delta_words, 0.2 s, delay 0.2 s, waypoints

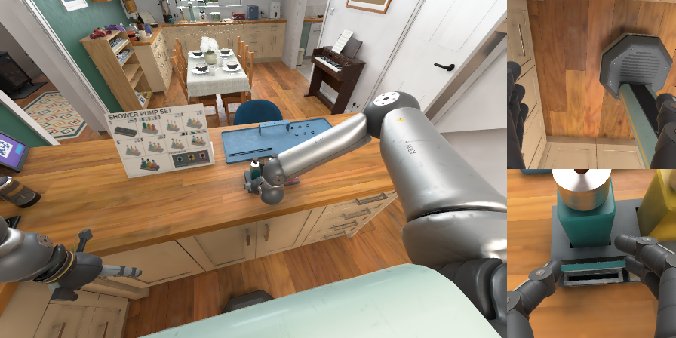R 20 595 452, -15 70 70, 97 -1 22, 58, tips 0 -37 145, 23 31 146, 0 39 146, -23 86 141. L -405 551 82, 0 100 0, 98 0 22, 126, tips 0 76 145, 23 -74 147, 0 -74 147, -23 -74 147. Base. Camera 1589, 0 75 67, 100 0 0

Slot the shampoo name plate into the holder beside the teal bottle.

R right 0 tipaway 3 tipright 1 close 15t500504500i500500500m500493499r500500500 L right 1 tipaway 0 B500500500
